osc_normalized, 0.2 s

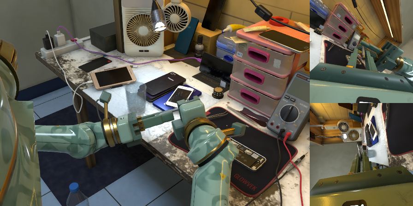R 486 317 128, 16 97 -20, 16 -23 -96, 7. L 447 318 112, 97 -13 18, -21 -86 47, 22. Camera 215 -235 568, 28 77 -57, 94 -34 0

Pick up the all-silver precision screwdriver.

[0.000, 0.000, 0.000, 0.000, 0.000, 0.000, 1.00, -0.001, 0.001, 0.007, 0.005, -0.006, 0.000, 0.59]
